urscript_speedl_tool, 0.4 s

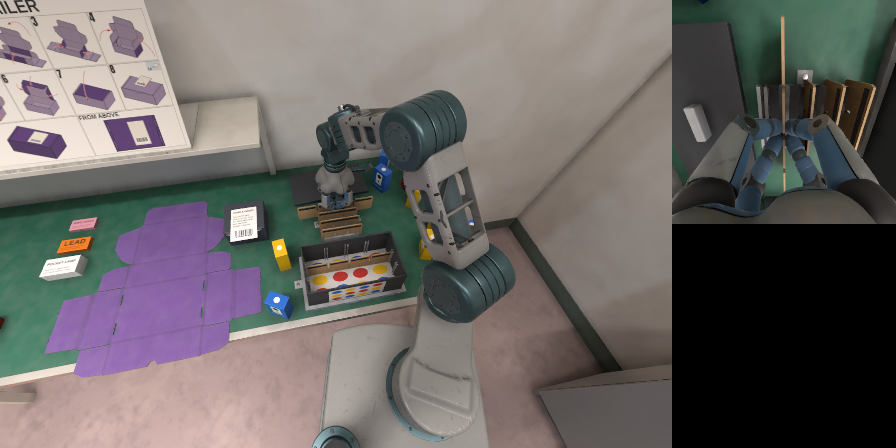R -3 682 543, 0 100 0, -56 0 -83, 9, tips 0 -14 158, 14 0 158, 0 14 158, -14 0 158. Base. Head 6 56. Camera 744, 0 83 56, 100 0 0

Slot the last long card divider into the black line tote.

speedl(in_tool([0.000, 0.000, -0.053, 0.00, 0.00, 0.00]), a=5)
rq_move(255)
set_thumb([0.000, 0.042, -0.026])
set_index([-0.069, 0.000, -0.042])
set_middle([0.000, -0.052, -0.041])
set_ring([0.069, 0.000, -0.042])
set_base([0.000, 0.000, 0.000])
set_head([0.00, 0.00])
